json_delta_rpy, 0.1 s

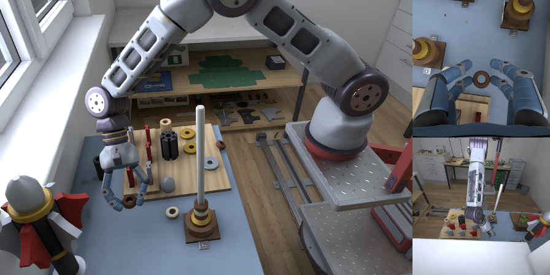R 902 115 92, -9 52 -85, 99 16 -1, 31, tips 18 -23 147, 18 24 146, -18 25 147, -18 -25 147. Base. Camera 790 617 686, -13 -77 -63, -99 16 1

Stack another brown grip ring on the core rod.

{"arm": {"position": {"x": -8.0, "y": -1.0, "z": 20.0}, "rotation": {"roll": 0.0, "pitch": 0.0, "yaw": -0.8}}}
